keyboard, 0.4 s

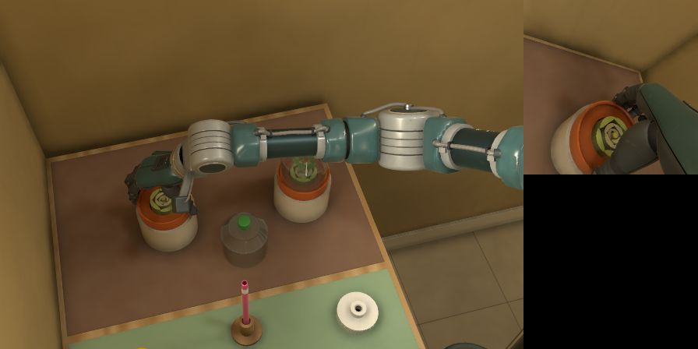R -181 1056 649, 1 100 1, -96 1 27, 95, tips 14 -12 123, 20 98 125, 3 99 125, -13 94 121, -28 92 108. Base. Camera 2013, 0 83 56, 100 0 0

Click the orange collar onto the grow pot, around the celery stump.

> a2 r10 x16 thumb 1 2 0 index 1 0 0 ring -1 -1 1
